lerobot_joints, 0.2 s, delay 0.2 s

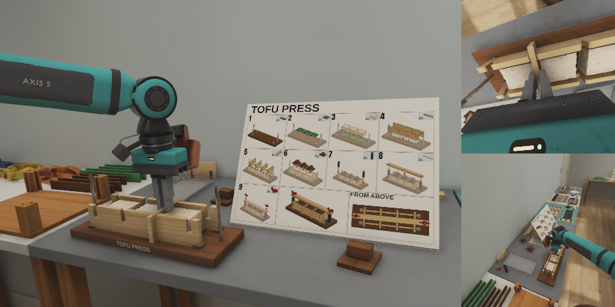R joints 24 -5 108 0 77 -36, 553 -222 933, 0 -1 -100, -21 98 -1, 9. Base. Camera 126 -773 1185, 75 63 -22, 63 -77 -7
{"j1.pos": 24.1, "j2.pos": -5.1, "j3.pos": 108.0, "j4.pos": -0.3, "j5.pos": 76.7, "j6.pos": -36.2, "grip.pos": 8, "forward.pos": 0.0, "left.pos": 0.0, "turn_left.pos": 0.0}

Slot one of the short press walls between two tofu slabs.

{"j1.pos": 23.9, "j2.pos": -5.3, "j3.pos": 108.1, "j4.pos": -0.7, "j5.pos": 76.4, "j6.pos": -35.9, "grip.pos": 42, "forward.pos": 0.0, "left.pos": -0.1, "turn_left.pos": 0.0}
